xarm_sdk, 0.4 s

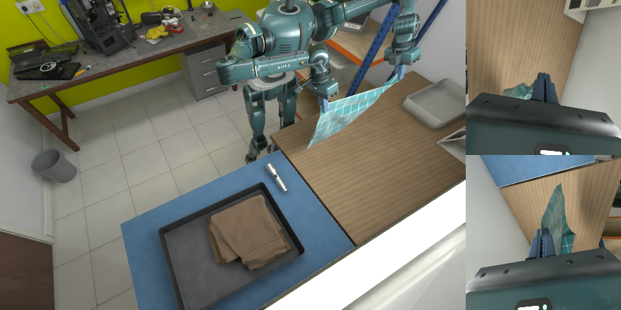R 508 -134 402, 33 21 -92, -94 0 -33, 2. L 509 253 405, 34 24 -91, 94 0 34, 2. Base. Camera 908 -689 1021, -50 21 -84, 44 90 -4
right.set_servo_cartesian([508.0, -133.8, 402.3, -160.2, 11.1, -85.9])
right.set_gripper_position(15)
left.set_servo_cartesian([509.1, 253.0, 405.3, 159.3, -13.0, 94.8])
left.set_gripper_position(15)
base.move(0.0, 0.0, 0.0)

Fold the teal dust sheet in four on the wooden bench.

right.set_servo_cartesian([503.4, -123.2, 440.5, -156.2, 5.3, -88.2])
right.set_gripper_position(2)
left.set_servo_cartesian([510.7, 239.9, 376.5, 160.7, -0.2, 90.3])
left.set_gripper_position(3)
